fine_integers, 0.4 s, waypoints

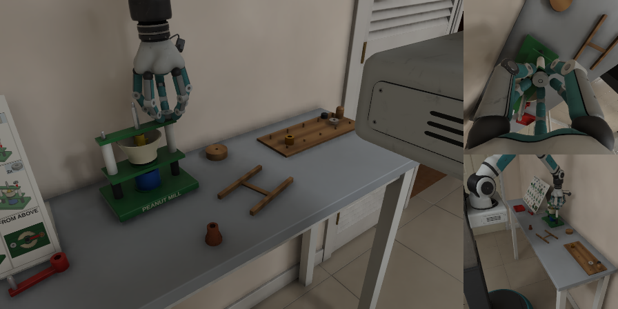R 622 223 1031, 0 -1 -100, -96 28 -1, 36, tips 0 -26 147, 24 -8 147, 15 20 147, -15 21 147, -25 -8 146. Base. Camera -6 458 1288, 74 -46 -49, -55 -83 -4
62232,22321,103102,18856,-25120,137,3550,0,-2592,14668,2435,-799,14670,1516,2049,14685,-1513,2096,14686,-2472,-839,14648,0,0,0

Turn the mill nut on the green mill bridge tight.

62169,22362,103114,23703,-20667,107,3558,0,-2610,14673,2414,-816,14594,1544,2073,14699,-1498,2090,14689,-2433,-865,14663,2,11,3
